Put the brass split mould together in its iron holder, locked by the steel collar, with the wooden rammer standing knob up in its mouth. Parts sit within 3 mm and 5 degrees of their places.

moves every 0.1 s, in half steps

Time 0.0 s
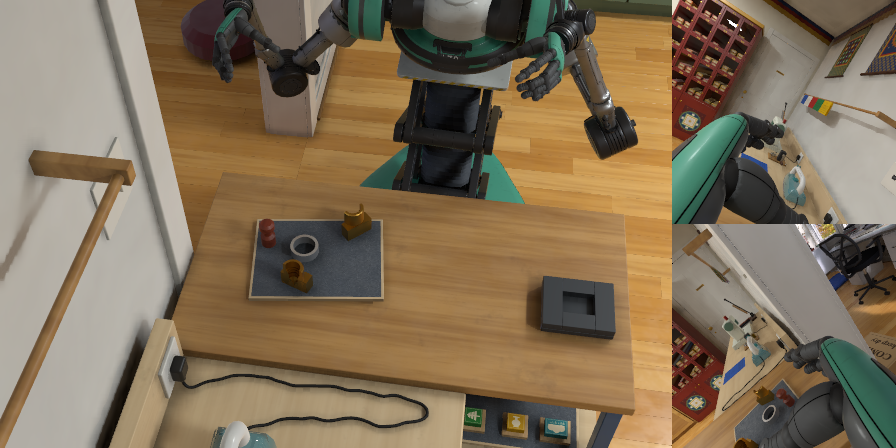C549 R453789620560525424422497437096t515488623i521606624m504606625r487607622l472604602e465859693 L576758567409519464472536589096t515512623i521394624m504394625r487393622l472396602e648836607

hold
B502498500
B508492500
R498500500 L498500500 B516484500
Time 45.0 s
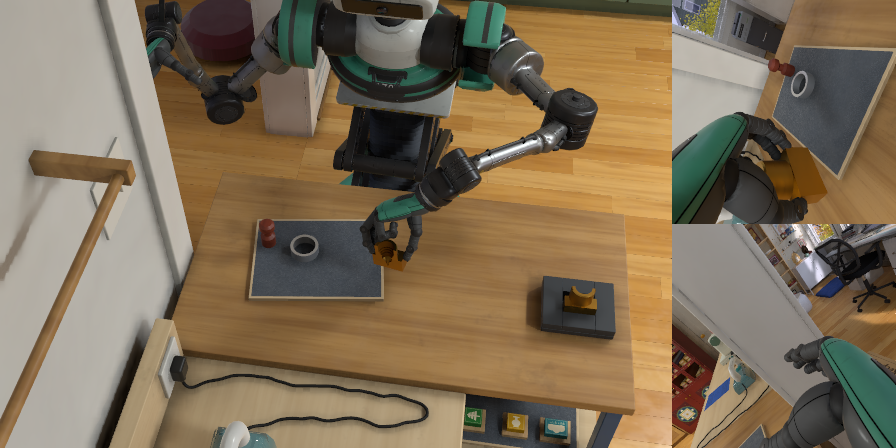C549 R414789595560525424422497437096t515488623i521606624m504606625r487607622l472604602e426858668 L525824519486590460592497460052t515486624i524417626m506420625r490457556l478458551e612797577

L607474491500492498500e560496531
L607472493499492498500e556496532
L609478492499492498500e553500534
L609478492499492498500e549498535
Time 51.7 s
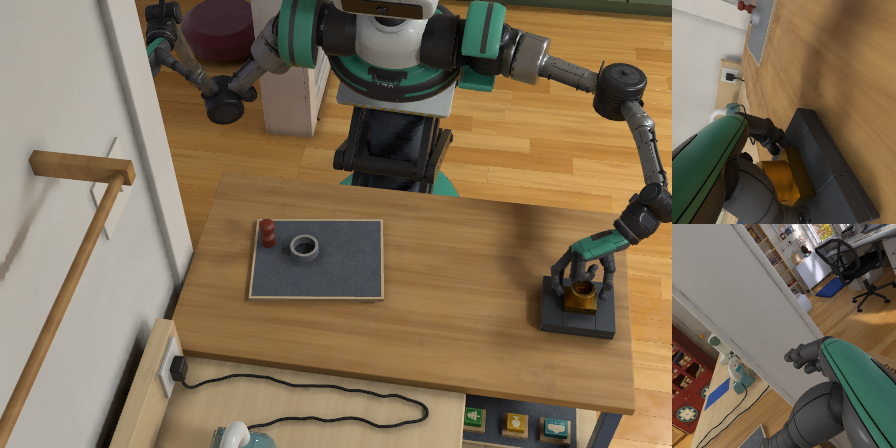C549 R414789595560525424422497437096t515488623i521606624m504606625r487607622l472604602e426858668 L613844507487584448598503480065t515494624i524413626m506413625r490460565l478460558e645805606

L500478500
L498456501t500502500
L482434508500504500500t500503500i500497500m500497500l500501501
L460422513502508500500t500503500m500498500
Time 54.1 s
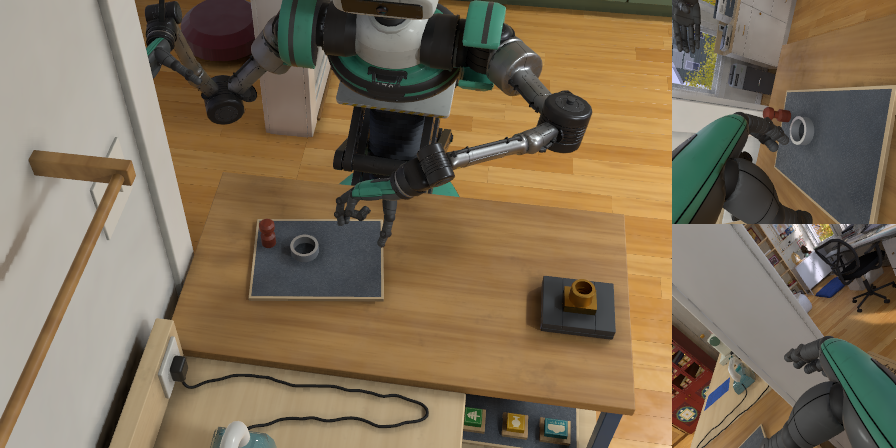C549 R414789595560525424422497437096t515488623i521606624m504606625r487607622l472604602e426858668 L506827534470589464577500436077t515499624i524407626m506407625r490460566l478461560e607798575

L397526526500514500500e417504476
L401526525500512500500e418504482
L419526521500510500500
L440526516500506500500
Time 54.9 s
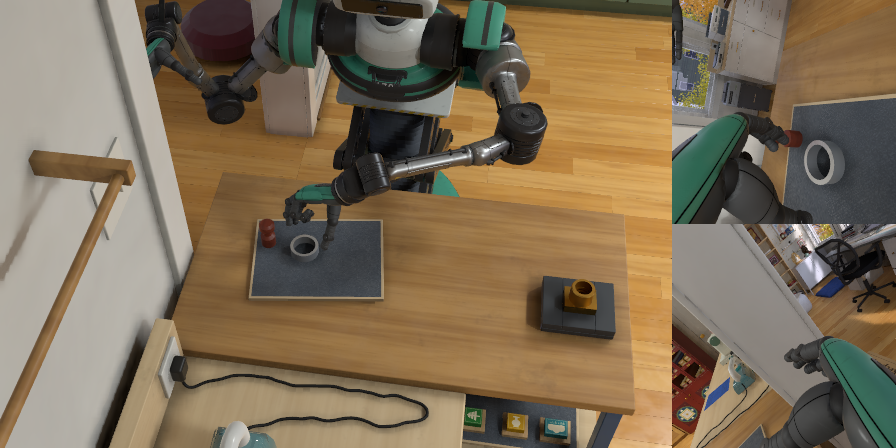C549 R414789595560525424422497437096t515488623i521606624m504606625r487607622l472604602e426858668 L482835541468589468570500429077t515499624i524407626m506407625r490460566l478461560e588800571

hold
L500498500
L497504503
L491514510
L488528516
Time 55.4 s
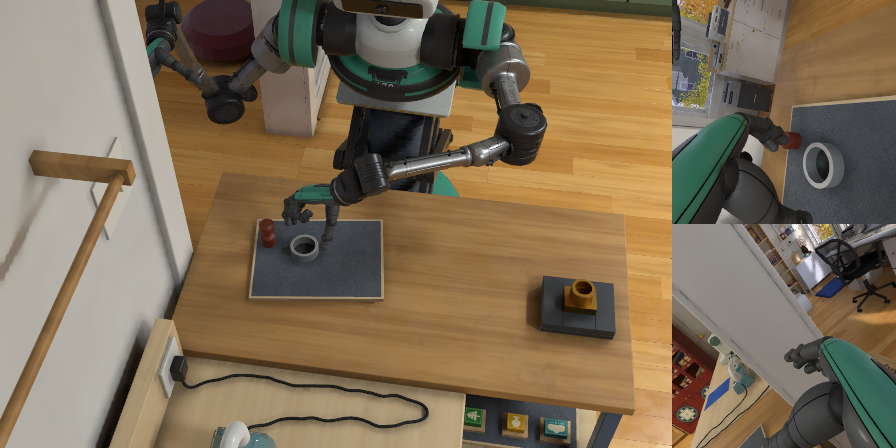C549 R414789595560525424422497437096t515488623i521606624m504606625r487607622l472604602e426858668 L481837542468589468570500429077t515499624i524407626m506407625r490460566l478461560e587801571

L488540514
L492544508t500498500i500503500m500503500
L497542505t500495500i499500500r500500499l501500499e499514498
L500536502t500499500m500502500l501500500e502510499
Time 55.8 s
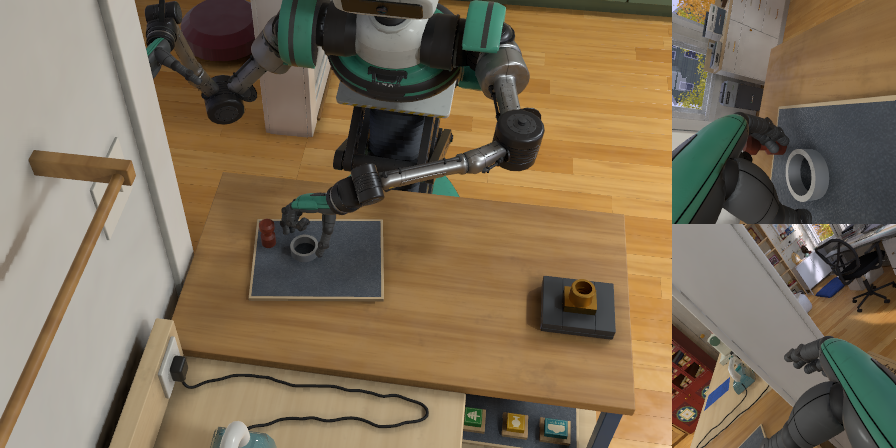C549 R414789595560525424422497437096t515488623i521606624m504606625r487607622l472604602e426858668 L480846544468589468570500429072t515496624i524408626m506410625r490460566l479461559e587804571

L502528499
L500516498t500494500i500503500m500503500l500500499
L500508500t500499500i500499500m500502500l500499500
L500502502t500499500i500503500m500501500
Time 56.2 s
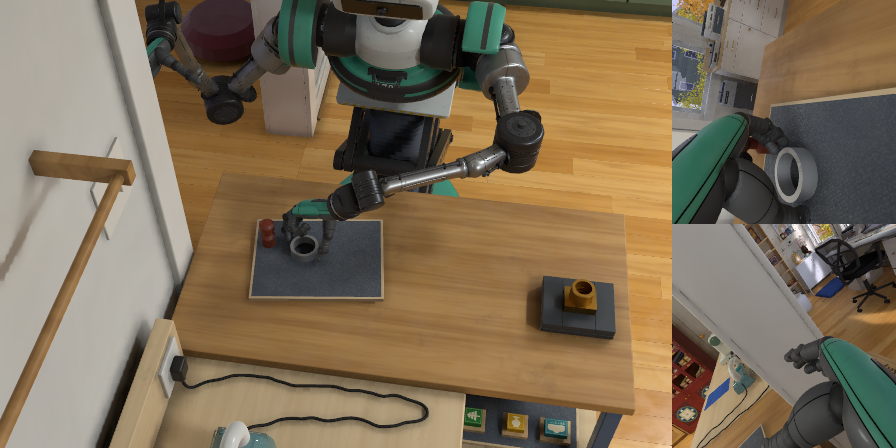C549 R414789595560525424422497437096t515488623i521606624m504606625r487607622l472604602e426858668 L480849543467589468570500429068t515493625i523409626m506412625r490460566l479461559e587806571

Lr500500501l500500501
Lt500495500m500505500
Lt500489500i500507500m500511500
Lt500489500i500510500m500512500
Lt500490500i500510500m500505500
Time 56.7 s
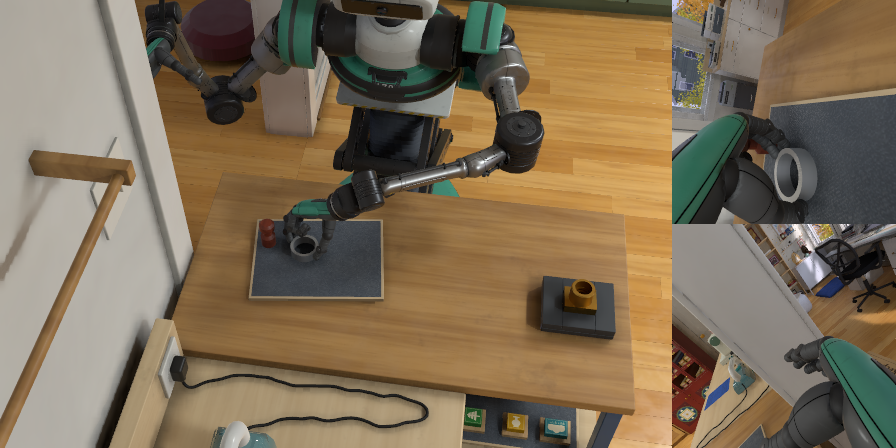C549 R414789595560525424422497437096t515488623i521606624m504606625r487607622l472604602e426859668 L480849544467589468570500429055t515487625i523416626m506419625r490460566l478461560e587806571

Lt500503500i500510500m500499500
Lt500495499i500499499m500503499r500500499l501500499
Lt501488498i500501499m500507498r500500497l501500497
Lt501480497i500503499m500509498
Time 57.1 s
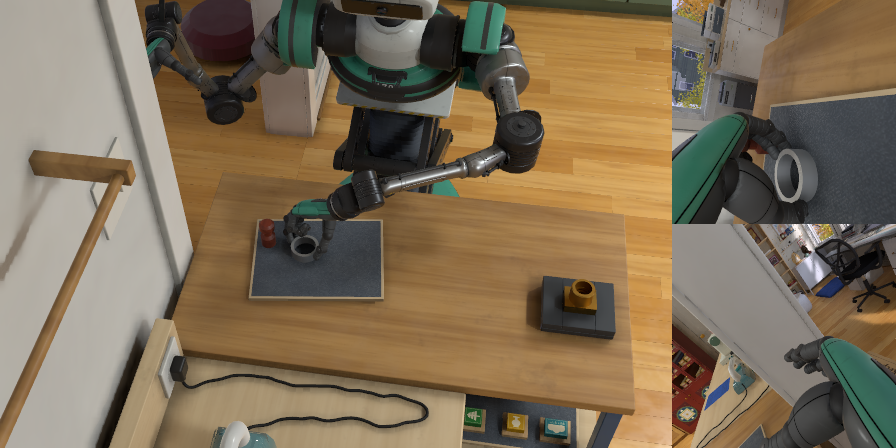C549 R414789595560525424422497437096t515488623i521606624m504606625r487607622l472604602e426859668 L480849543467589468570500429053t515487624i524418625m506420625r490460565l479461559e587806571

Lt501483498i499506500r500500497l501500497
Lt501482497i499508499m500511498r500500497l501500497
hold
Lr500500497l500500498
Lt500482498m500511498r500500497l500500498
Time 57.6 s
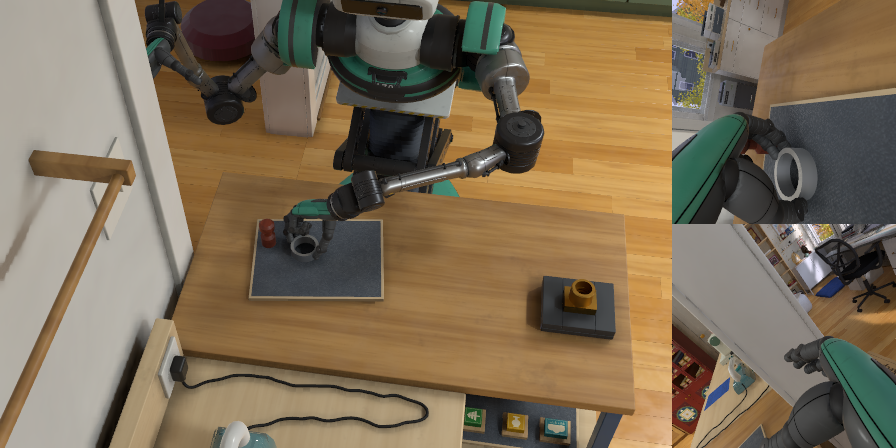C549 R414789595560525424422497437096t515488623i521606624m504606625r487607622l472604602e426859668 L480849543467589468570500429051t516486624i523419625m506420625r490460561l479461555e587806571

L502490500
L506470499r500499497l500499498
L524454494500496500500
L553452486500490500500
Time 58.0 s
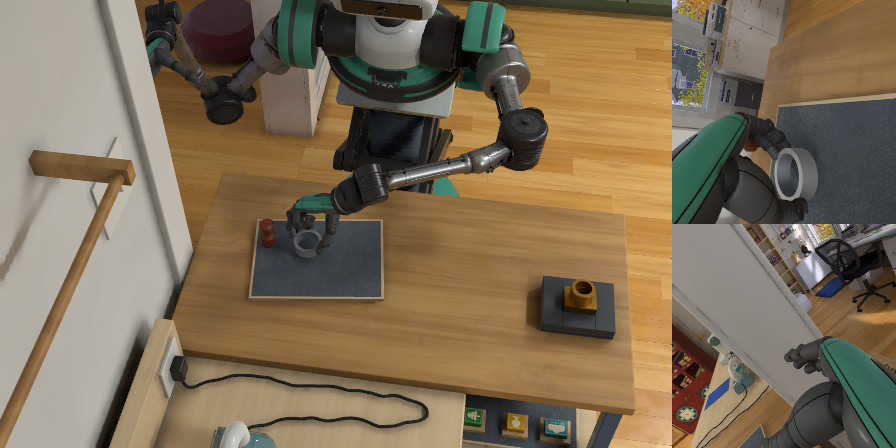C549 R414789595560525424422497437096t515488623i521606624m504606625r487607622l472604602e426859668 L481845543468589468571500429052t515486625i524419625m506420625r490459557l479460552e589804571

L581458479500484500500e573478512
L597468472500480500500r500499499l500499499e586480519
L602472469500478500500e585484523
L602478471500476500500e584490529
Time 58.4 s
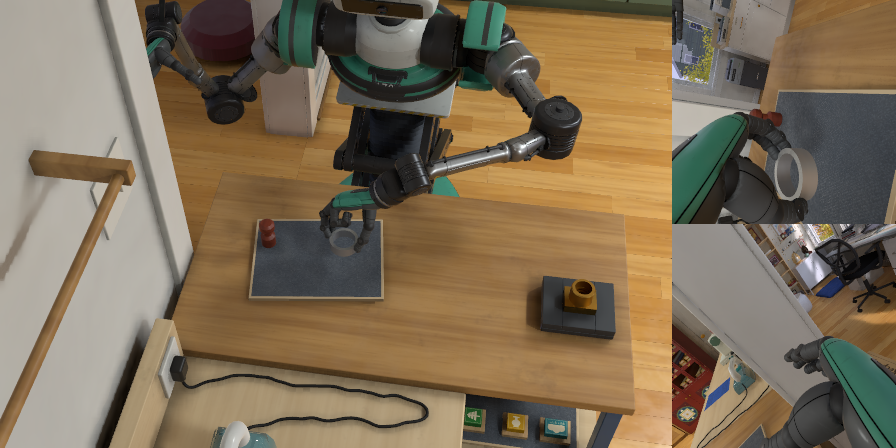C549 R414789595560525424422497437096t515488623i521606624m504606625r487607622l472604602e426858668 L503837537473589463581500441051t515486625i524419625m506420625r490458556l478459551e605800574

L602478471500476500500t500482497r499498499l500499500e579492532
L602478469500476500500e575494537
L604482470502476500500e569498538
L604482470500478500500e564496540
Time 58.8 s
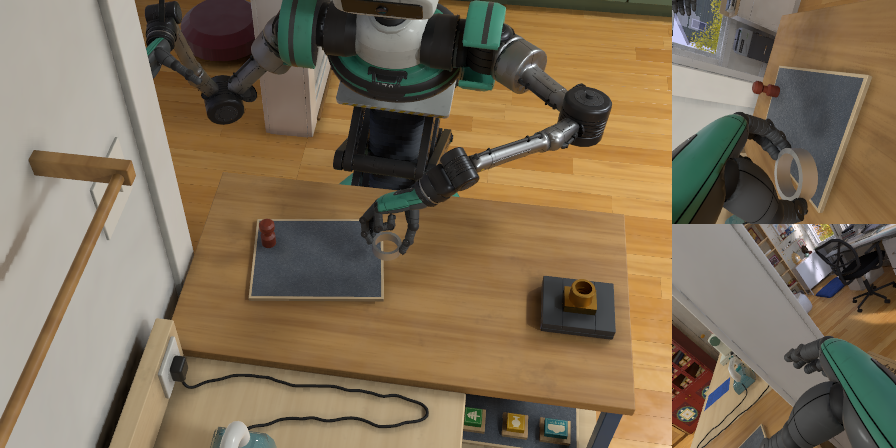C549 R414789595560525424422497437096t515488623i521606624m504606625r487607622l472604602e426858668 L521834531479589459589500454051t515486624i524419625m506420625r490457556l478458551e621799582

L604484470500478498500e558498541
L602482469500476500500e554498542
L602486471500476500500e549498543
L604488470500476500500
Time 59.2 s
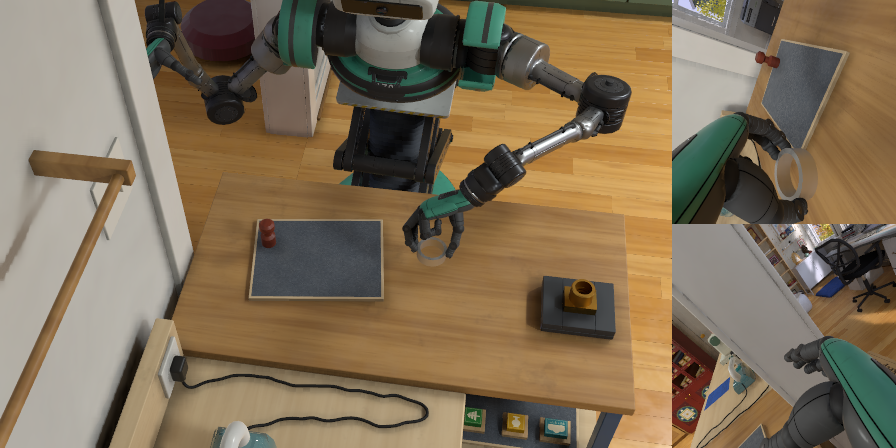C549 R414789595560525424422497437096t515488623i521606624m504606625r487607622l472604602e426859668 L545831524486589456596500471051t515486624i524419625m506420625r490457556l478458551e633799591

L604484470500476500500
L604488470500476498500
L602488469500476500500
L602490469500476500500
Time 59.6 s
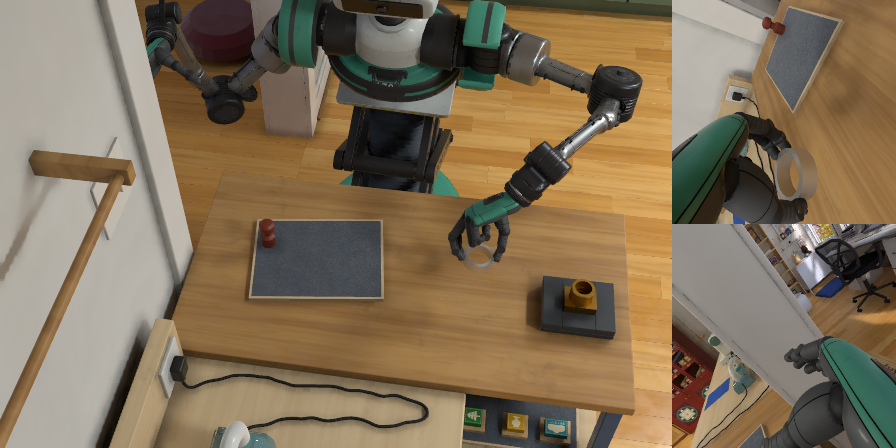C549 R414789595560525424422497437096t515488623i521606624m504606625r487607622l472604602e426858668 L567828517494589454599500488051t515486624i524419625m506420625r490457556l478458551e640800599

L604490470500476500500
L604488470500476500500
L604492470500476500500
L604494470500476500500
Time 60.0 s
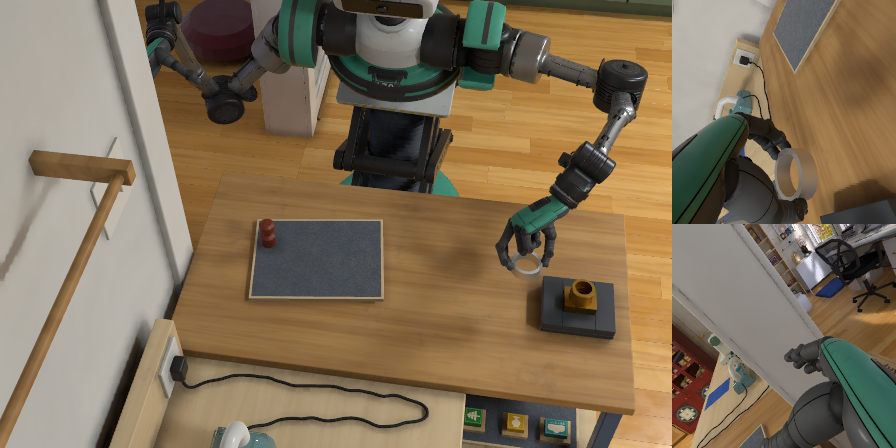C549 R414789595560525424422497437096t515488623i521606624m504606625r487607622l472604602e426858668 L588827511502589454600501505051t515486624i524419625m506420625r490457556l478458551e644801605

L602496469500478498500
L600496469500478498500e507494512
L589502472498480500500
L571508478498486500500
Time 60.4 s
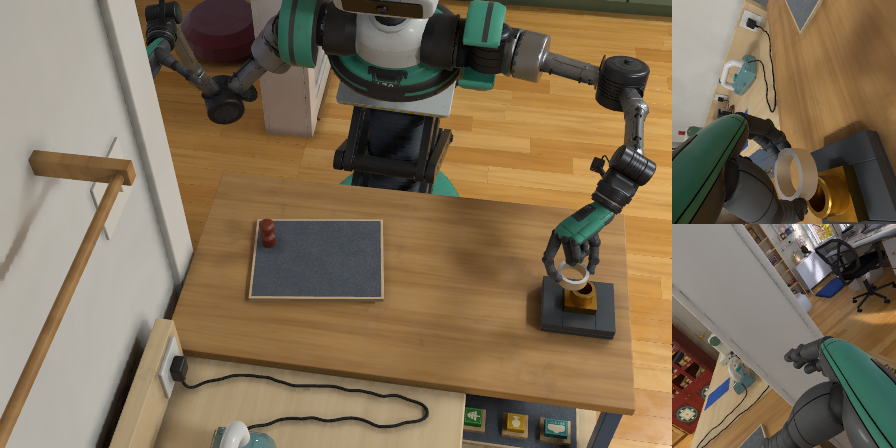C549 R414789595560525424422497437096t515488623i521606624m504606625r487607622l472604602e426858668 L608827505508589454598501519051t515486624i524419625m506420625r490457556l478458551e646800608

L548512487
hold
L504500499
hold
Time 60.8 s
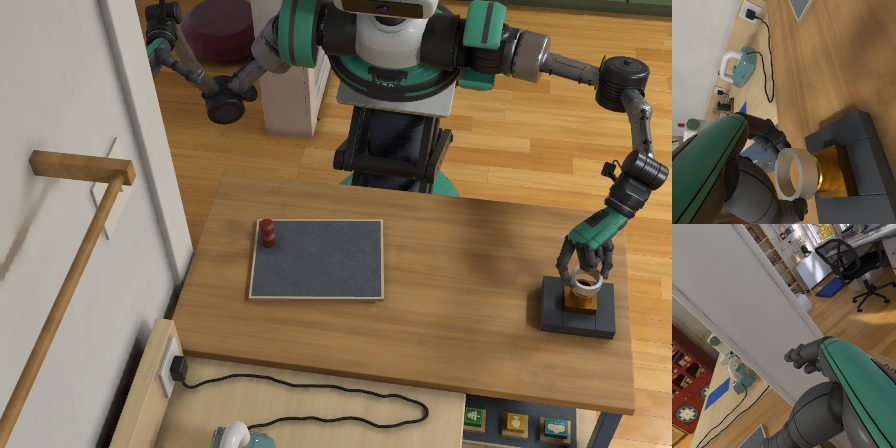C549 R414789595560525424422497437096t515488623i521606624m504606625r487607622l472604602e426858668 L612828504509589455598500520051t515486624i524419625m506420625r490457556l478458551e646801608

hold
L500500500
L500504500
L498508500500500498500
L498510500
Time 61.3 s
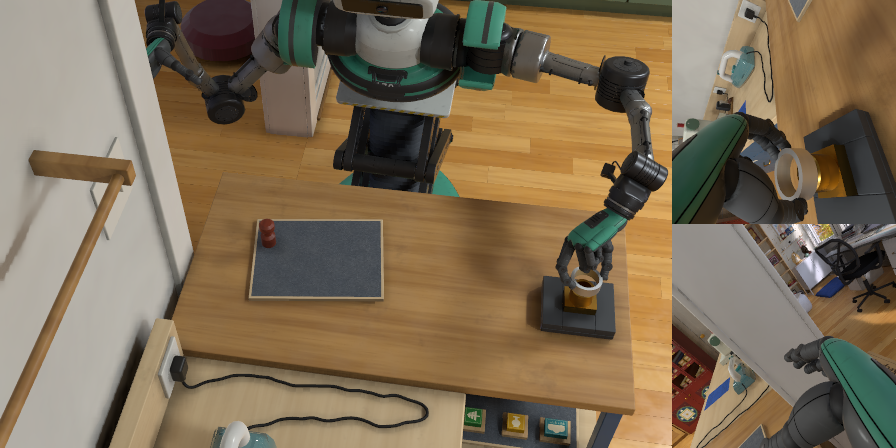C549 R414789595560525424422497437096t515488623i521606624m504606625r487607622l472604602e426858668 L612829503510589455598500520051t515486624i524419625m506420625r490457556l478458551e646801608

L498510500500500498500
L500510500
L500510500
L500510500
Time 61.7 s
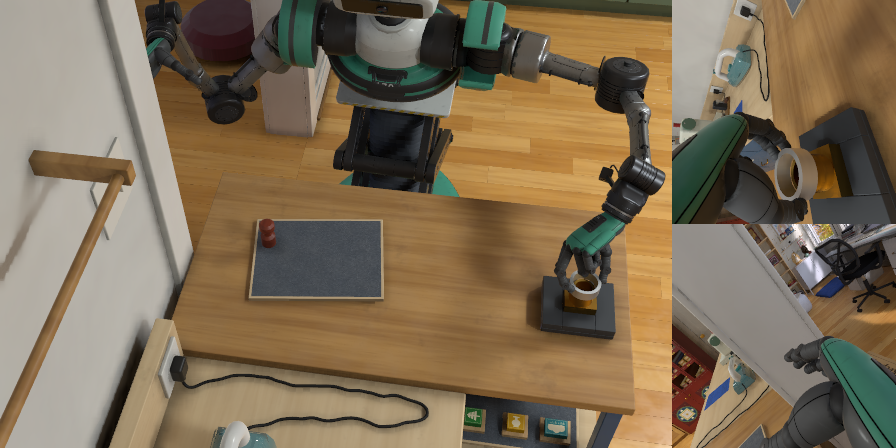C549 R414789595560525424422497437096t515488623i521606624m504606625r487607622l472604602e426858668 L612832503511589455598499520051t515486624i524419625m506420625r490457556l478458551e646801607

L500510500
L500510502
L500510502
L500510502
